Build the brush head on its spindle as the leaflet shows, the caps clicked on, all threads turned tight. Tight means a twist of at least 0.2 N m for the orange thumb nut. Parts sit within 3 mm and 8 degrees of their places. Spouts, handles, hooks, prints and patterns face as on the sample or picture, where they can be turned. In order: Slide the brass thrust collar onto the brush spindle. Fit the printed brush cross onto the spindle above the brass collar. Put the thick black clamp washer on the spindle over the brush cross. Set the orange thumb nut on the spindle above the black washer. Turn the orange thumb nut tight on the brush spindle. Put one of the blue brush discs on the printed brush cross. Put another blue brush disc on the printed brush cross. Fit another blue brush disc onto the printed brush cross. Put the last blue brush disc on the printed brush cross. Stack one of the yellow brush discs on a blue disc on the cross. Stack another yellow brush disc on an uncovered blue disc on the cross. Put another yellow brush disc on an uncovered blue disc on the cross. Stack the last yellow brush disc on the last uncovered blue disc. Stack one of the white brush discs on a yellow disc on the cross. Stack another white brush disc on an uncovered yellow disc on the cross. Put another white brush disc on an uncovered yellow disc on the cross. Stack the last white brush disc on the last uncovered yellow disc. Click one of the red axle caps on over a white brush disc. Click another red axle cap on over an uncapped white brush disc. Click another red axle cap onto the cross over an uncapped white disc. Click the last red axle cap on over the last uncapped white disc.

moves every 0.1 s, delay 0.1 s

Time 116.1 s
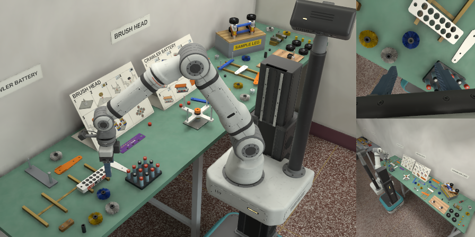C535 R432778559500600500498500600069e509668566

hold
hold
hold
R494500500
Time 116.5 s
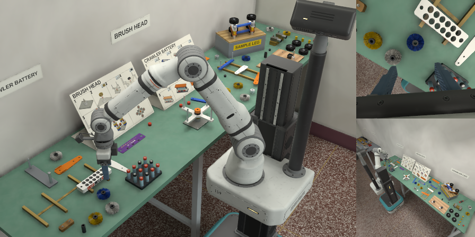C535 R431778557500600500497500600069e507669565

R488503500
R483517500
R484532501
R489539501
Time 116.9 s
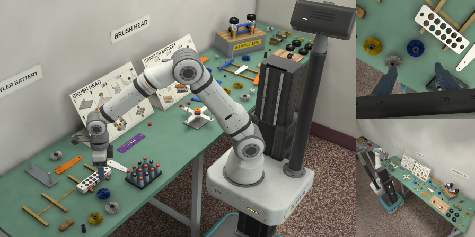C535 R426783557500600500497500600069e503672565

R495538500
R500531500
R501524500
R500514500
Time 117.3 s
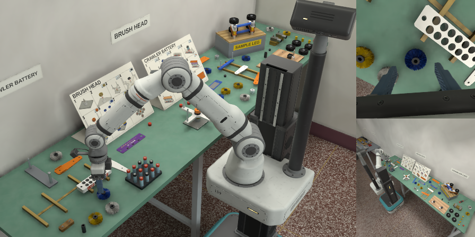C535 R424797557500600500497500600069e495679564

hold
R500500500
hold
hold
hold
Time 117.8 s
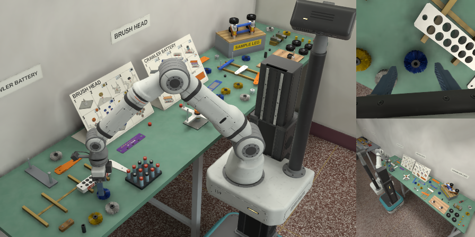C535 R424799557500600500497500600069e493680564

R500508500
R500517500
R500521500
R501517500
R501514500
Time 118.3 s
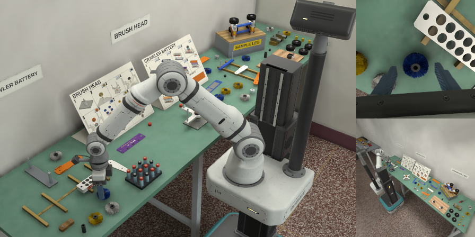C535 R424805557500600500497500600069e490683564

R500512500
R500508500
hold
R500500500
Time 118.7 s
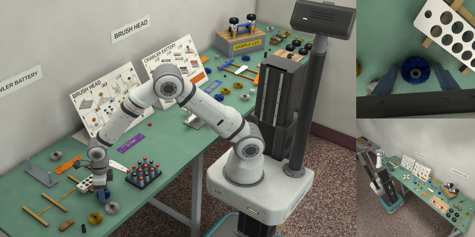C535 R424810557500600500497500600069e488685564

R500500500500500500479
hold
hold
hold
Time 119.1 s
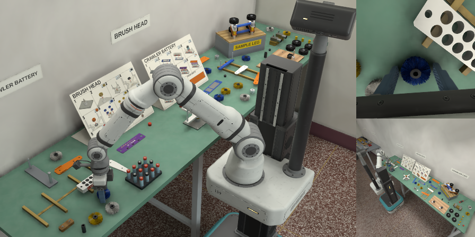C535 R424810557500600500497500600058e488685564

hold
hold
hold
R500500500500500500496
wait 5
R500484500
R500468500
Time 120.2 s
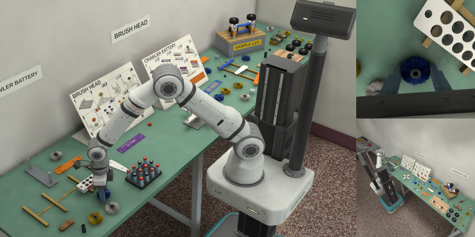C535 R424810557500600500497500600050e488685564

R499452500
R499448501
R499444501
R500444500
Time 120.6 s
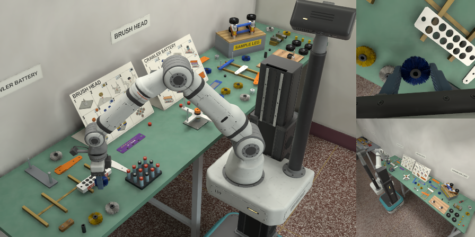C535 R424790558500600500497500600050e496677565

R499444500
R499447500
R499454501
R499465501
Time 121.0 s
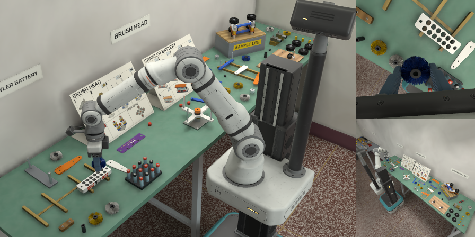C535 R424768558500600500497500600050e506670565

R500481500
hold
R500500500
hold
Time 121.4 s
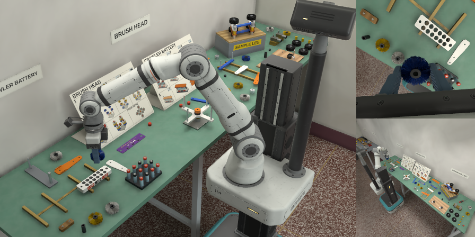C535 R424761558500600500497500600050e509668566

hold
hold
B499500500
B495500500
B488500500
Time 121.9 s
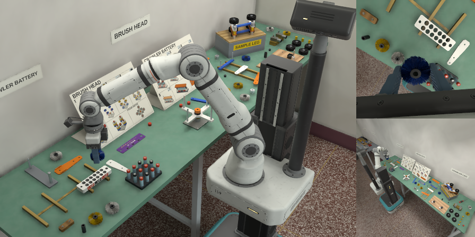C535 R424761558500600500497500600050e509668566

B482500500
B476500500
B470500500
B463500499
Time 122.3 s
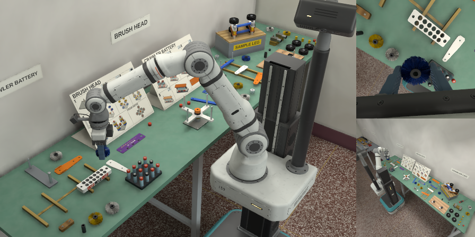C535 R429761564500600500497500600050e513668571

B458500499
B454500499
B449500499
B445500499
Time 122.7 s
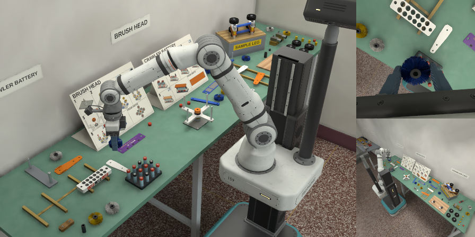C535 R440761578500600500497500600050e523668584

B441500498
B439500498
B436500498
B435501498
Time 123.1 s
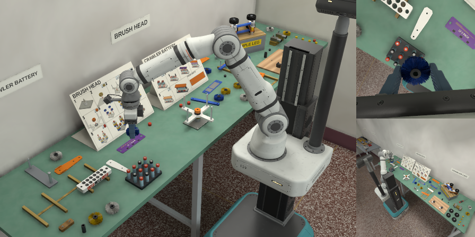C535 R455761597500600500497500600050e538668602

B434501497
B433501497
B433501498
B435500499
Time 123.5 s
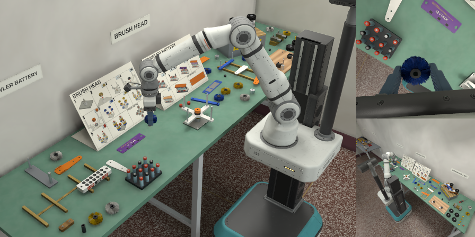C535 R472761618500600500497500600050e555668623

B437500499
B439500499
B441500499
B445501498
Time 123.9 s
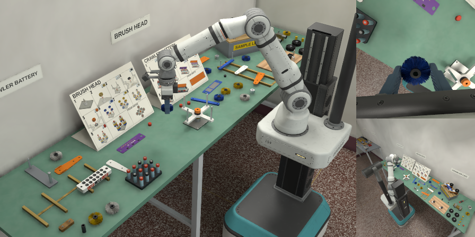C535 R488761639500600500497500600050e571668644

B449501498
B454501499
B459501501
B464500500
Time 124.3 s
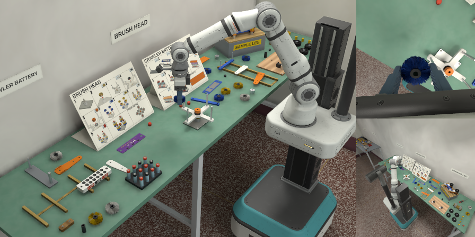C535 R501761655500600500498500600050e585668660

B470500500
B476500500
B482500500
B489500500
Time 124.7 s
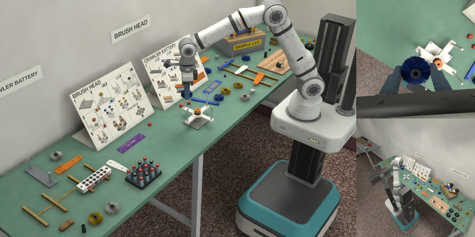C535 R509761664500600500498500600050e593668670

hold
hold
hold
hold
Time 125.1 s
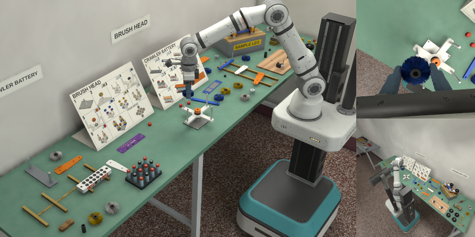C535 R510761665500600500498500600050e595668673

R500509501
R499520501
R499530501
R499533501
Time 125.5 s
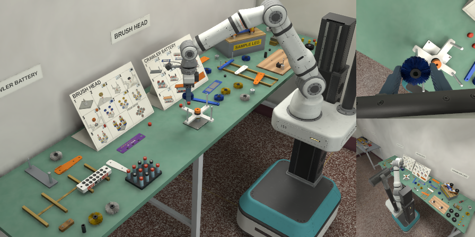C535 R509767666500600500498500600050e593669672

R500530502
R500522502
R500511501
hold
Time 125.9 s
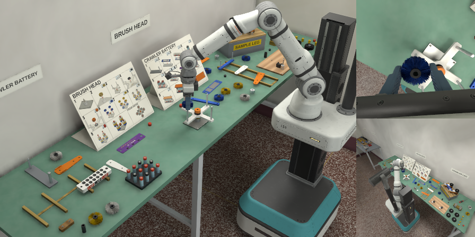C535 R509777666500600500498500600050e589672672

hold
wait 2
R500504500
R501508500
R501509500
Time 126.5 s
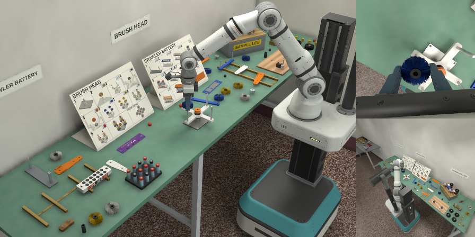C535 R509778666500600500498500600050e588673672

R500507500
hold
R500502500
hold
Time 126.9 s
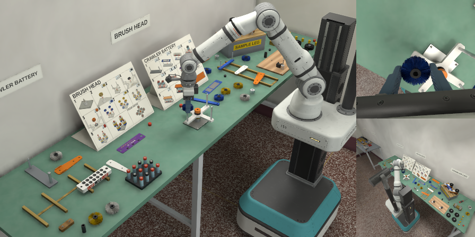C535 R509781666500600500498500600050e587673672

hold
R500512500
R500524500
R499533500
R500531500500500501500
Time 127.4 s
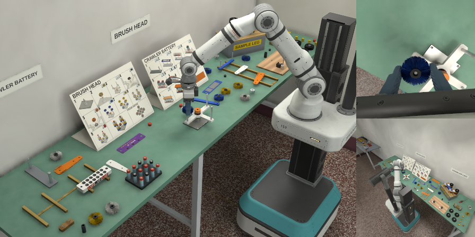C535 R509786666500600500498500600050e585675672

R500526500
R500519500
R500510500
hold
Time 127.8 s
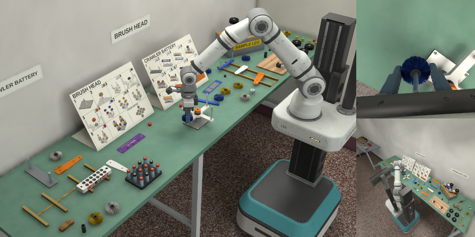C535 R509797666499600500498500600050e580679672

hold
R500500500500500500513
hold
hold
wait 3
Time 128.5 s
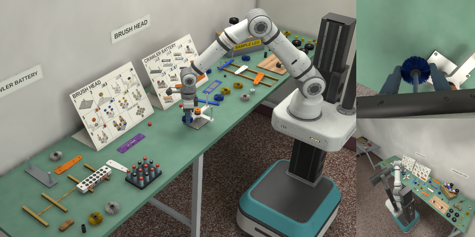C535 R509798666499600500498500600051e580680672

hold
hold
R500497500
R500484500
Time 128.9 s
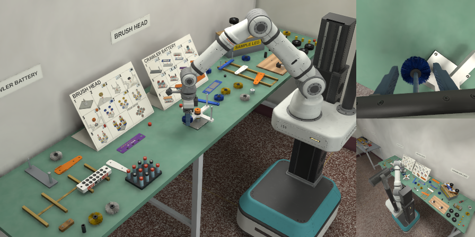C535 R509798666499600500498500600063e580680672

R501468501
R505455507
R509452515500501500505
R514461523500504500500
